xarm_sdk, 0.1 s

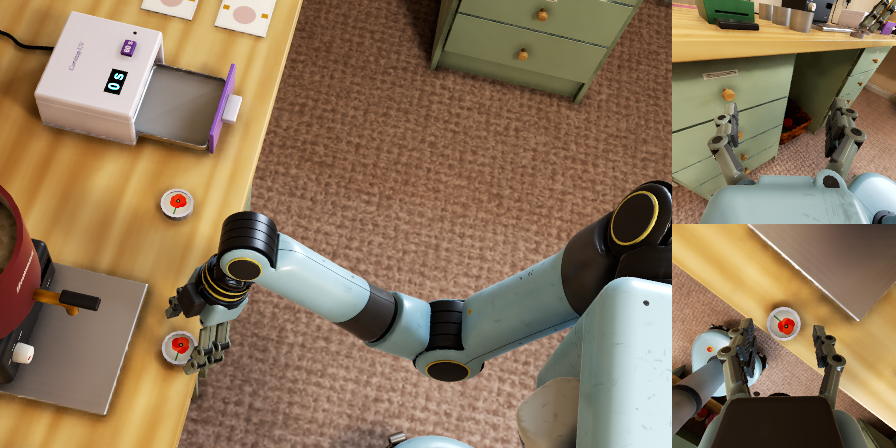R 556 -133 815, 29 25 -92, 65 -76 -1, 72. L 403 314 729, 79 -59 -14, -58 -81 9, 104. Camera 412 277 1997, -2 -48 -88, -97 -19 12
right.set_servo_cartesian([556.2, -133.2, 815.2, -179.5, -22.4, 40.0])
right.set_gripper_position(589)
left.set_servo_cartesian([403.3, 314.0, 728.7, 146.8, -80.1, -3.0])
left.set_gripper_position(850)

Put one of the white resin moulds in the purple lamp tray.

right.set_servo_cartesian([560.1, -129.2, 800.3, -179.7, -22.5, 40.0])
left.set_servo_cartesian([403.1, 313.9, 728.5, 146.9, -80.2, -3.1])
